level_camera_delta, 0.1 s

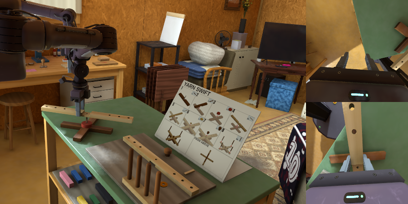R -296 561 1245, 1 100 0, 14 -1 99, 35. L -424 442 1543, 0 100 0, 28 0 -96, 52. Base. Camera 647, 3 36 93, 100 -9 0

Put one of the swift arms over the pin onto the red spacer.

R500502500500500500465 L500500500 B500500500
